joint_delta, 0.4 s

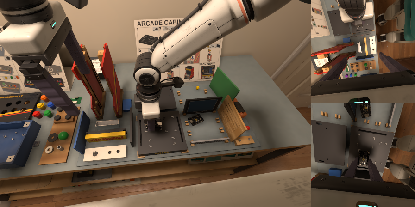R joints 114 4 -133 101 112 -47 171, 399 -28 71, 0 0 -100, -100 2 0, 38. L joints 122 38 -104 108 -64 88 -26, 406 147 286, 0 0 -100, -100 4 0, 128. Torso joints 388. Base. Head -8 54. Camera 142 -10 548, 58 -8 -81, -14 -99 0

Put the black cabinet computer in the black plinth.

R484488493483494502506490 B500500500
